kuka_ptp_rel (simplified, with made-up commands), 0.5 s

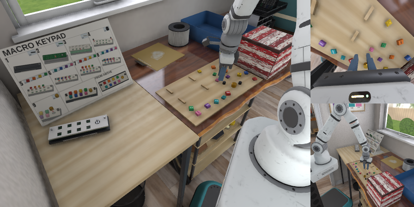R joints 56 32 123 1 24 -74, 306 -361 67, 1 -1 -100, 29 -96 1, 24. Torso joints 483. Base. Camera 202 366 577, 37 -61 -70, -87 -49 -4

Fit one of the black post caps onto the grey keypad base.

PTP_REL {A1 3.14, A2 3.42, A3 -1.70, A4 0.01, A5 -1.76, A6 -2.03}
